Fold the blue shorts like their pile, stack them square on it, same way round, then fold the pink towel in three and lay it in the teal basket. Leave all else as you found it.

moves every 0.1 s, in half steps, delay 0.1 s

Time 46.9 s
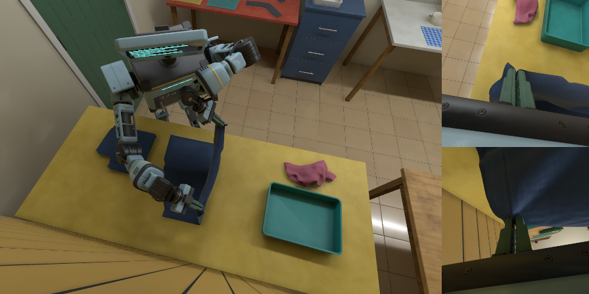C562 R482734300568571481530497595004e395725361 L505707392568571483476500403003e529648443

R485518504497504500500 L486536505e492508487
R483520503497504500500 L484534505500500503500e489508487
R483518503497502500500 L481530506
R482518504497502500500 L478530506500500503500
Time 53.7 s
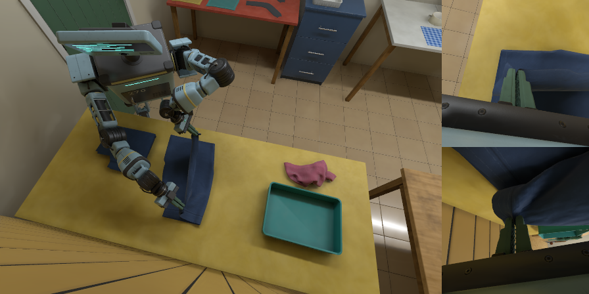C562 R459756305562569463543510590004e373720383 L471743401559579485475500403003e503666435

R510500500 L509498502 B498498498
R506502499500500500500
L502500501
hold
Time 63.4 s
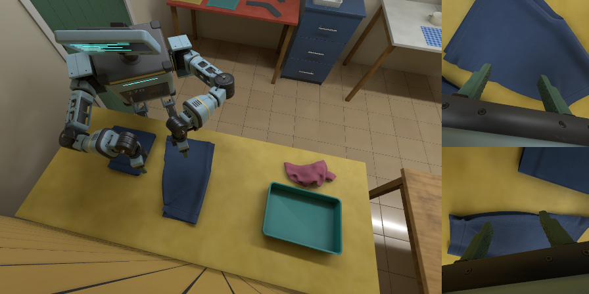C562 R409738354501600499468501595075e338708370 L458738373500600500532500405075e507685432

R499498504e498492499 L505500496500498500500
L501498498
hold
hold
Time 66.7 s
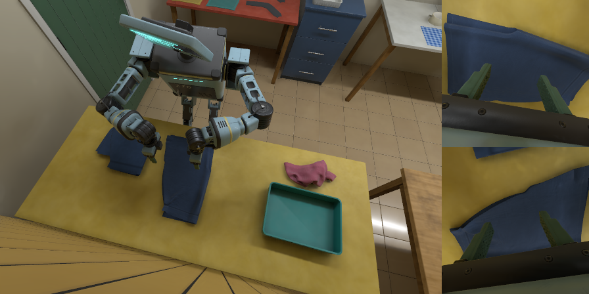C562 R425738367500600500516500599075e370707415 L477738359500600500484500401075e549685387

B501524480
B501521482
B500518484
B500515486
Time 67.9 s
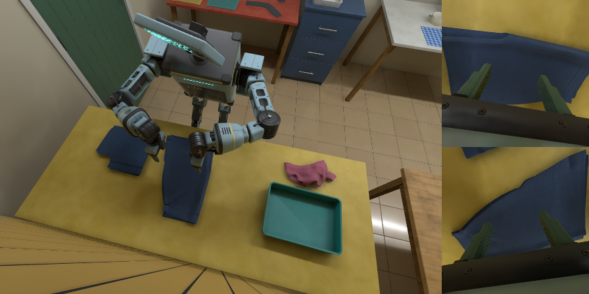C562 R428738368500600500526500597075e377707421 L479738355500600500475500403075e553685378

R500510500 L500510500
R502522501e495498504 L502522501
R503542500e489492504 L503542502
R506556499500498500500e489494504 L503558502
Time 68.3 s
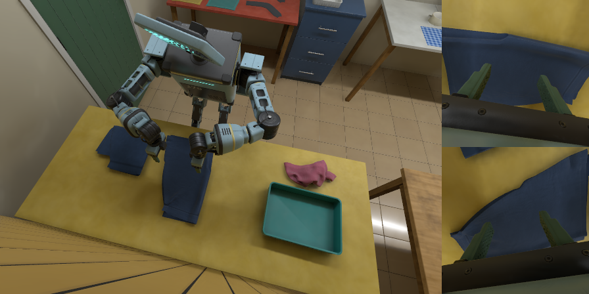C562 R429743368500600500526500597075e376707421 L480743355500600500475500403075e554687378

R506566499e494508505 L503568502500498500500
R506564499 L502566504
R504568501500498500500 L502566504
R504568501 L503566502
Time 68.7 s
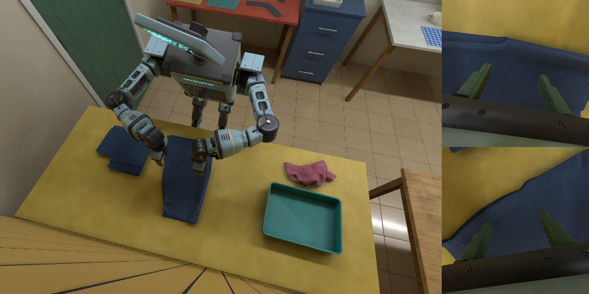C562 R430756368500600500525500597075e376711422 L480756356500600501476500403075e554695377

R506566499 L503566502
R507562500 L502562504500498500500e497526500
R504546501 L502548504
R503526500500498500500 L502528501
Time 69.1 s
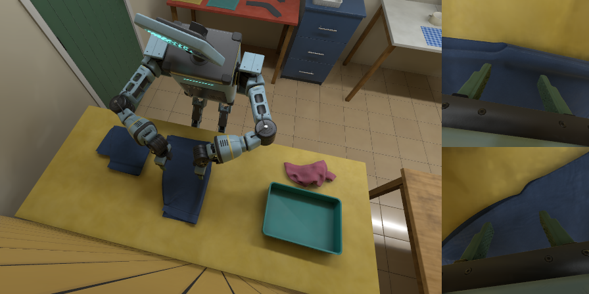C562 R431770368500600500524500597075e377717423 L481770357500600501477501403075e554701377

R502512501 L500512500
hold
R500500500
hold
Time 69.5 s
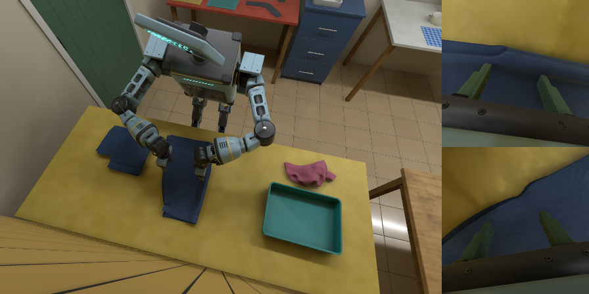C562 R431773368500600500523500597075e378718423 L481773357500600501477501403075e553702377

R500502500 L500502500
R498508499 L500508500498500499500
R496516499 L497516500
R494518501 L497518500
R496516502500502500500 L497514500
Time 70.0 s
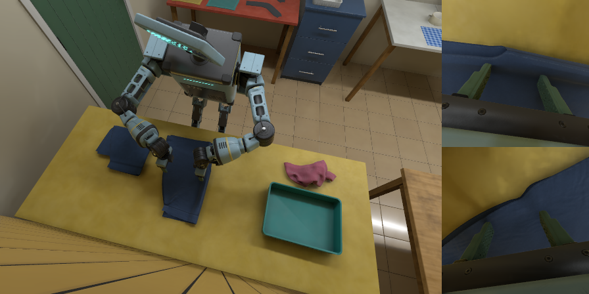C562 R431775368500600500523500597075e378720424 L480775357501600500477500403075e553703377

R497512500 L499510502
R500508500 L500508500
R500508500 L500506500
R500508500 L500506500
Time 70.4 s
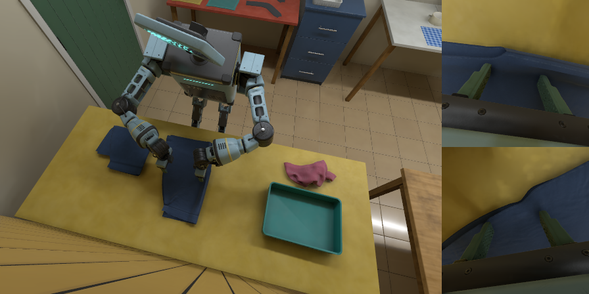C562 R430778369500600500524500597075e378721424 L480777357500600500477500403075e552704377

R500508500 L500508500
R501508498 L500508500
R500508500 L500506500
R500508500 L500506500
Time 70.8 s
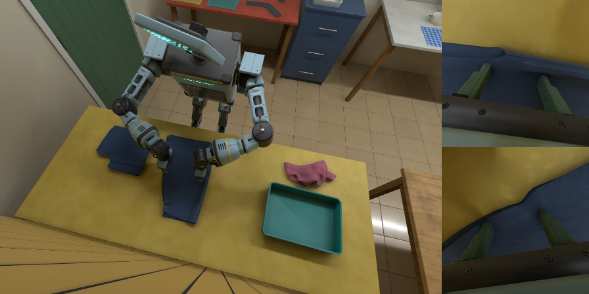C562 R430779368500600500524500597075e378721424 L480778357500600500477500403075e552705377

R500508500 L500508500
R500508500
hold
hold
R500508500
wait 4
R500508500500500500492 L500506500500500500490
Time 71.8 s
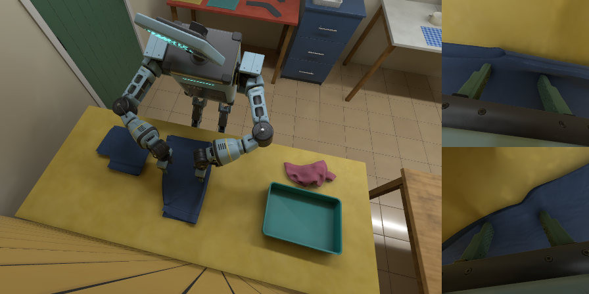C562 R430779368500600500524500597074e378722424 L480779357500600499477500403075e552705377

L500508500500500500490
hold
L500506500500500500503
R500508500500500500494 L500506500500500500496
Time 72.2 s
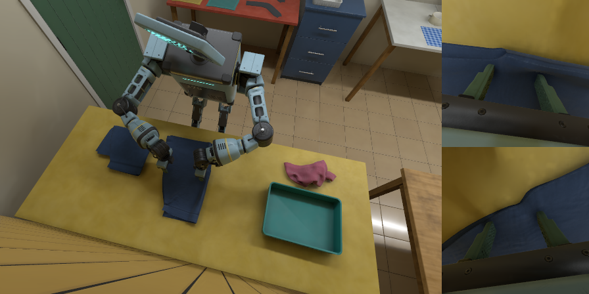C562 R431779369500600500524500597067e378722424 L480779357500600499477499403068e552705377

L500508500
hold
hold
R498508499500500500494 L501508498500500500492
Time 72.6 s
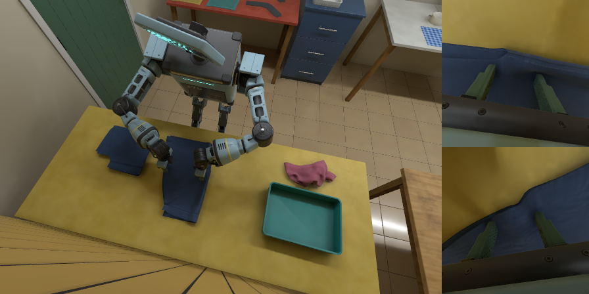C562 R431779369500600500524500597061e378722424 L480779357500600499477499403062e552705377

hold
R498508499500500500493 L502506501501500498494
L502508501
R498508499500500500494 L501508498500500500494
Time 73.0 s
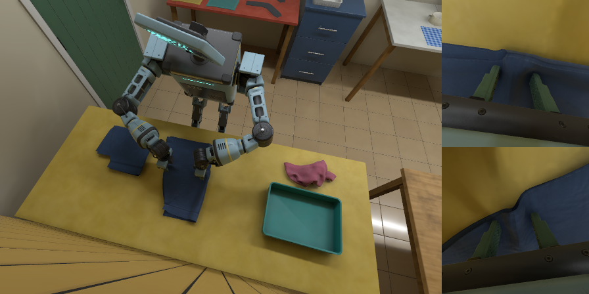C562 R431779368501600500524500597049e378722424 L480779357500600499477499403049e552705377

hold
R499508502499500502493 L503508500500500500493
hold
R498508499502500501494 L502508501501500498493
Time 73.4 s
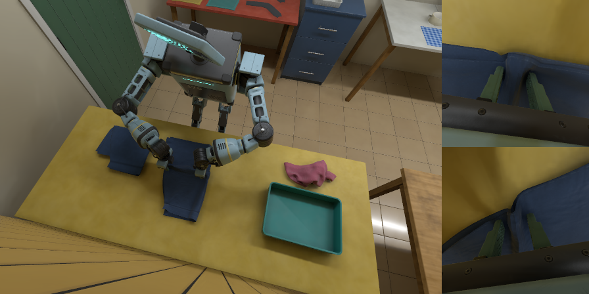C562 R431779369500600499523501597037e378722425 L480779357500600499476499403037e552705377

hold
R498510499500500500493 L501508498500500500494
hold
R499508502500500500493 L502508501501500498493
